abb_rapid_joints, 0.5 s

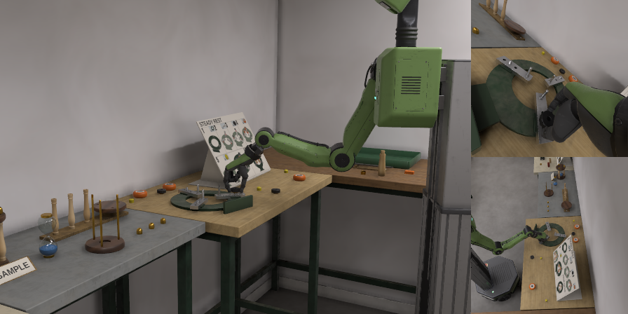R joints 20 5 89 -72 8, 599 -202 41, 0 0 -100, 99 -14 0, 16, tips 12 26 125, 18 69 126, 6 44 69, -10 42 61. Torso joints 816. Base. Camera 377 1797 537, 11 -98 -18, -99 -11 1
MoveAbsJ [20.3,4.9,88.7,-72.3,7.9], vmax, fine, tool0;
g_MoveTo 15.6;
Set_thumb [12.0,25.9,124.8];
Set_index [17.6,68.5,125.5];
Set_middle [6.4,44.4,69.3];
Set_ring [-10.1,42.2,61.0];
Set_torso [815.7];
Set_base [0.0,0.0,0.0];

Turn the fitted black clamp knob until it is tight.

MoveAbsJ [20.3,4.9,88.7,-72.5,8.0], vmax, fine, tool0;
g_MoveTo 22.3;
Set_thumb [10.1,21.0,124.3];
Set_index [18.8,72.6,125.2];
Set_middle [6.3,44.4,69.4];
Set_ring [-10.1,42.1,60.3];
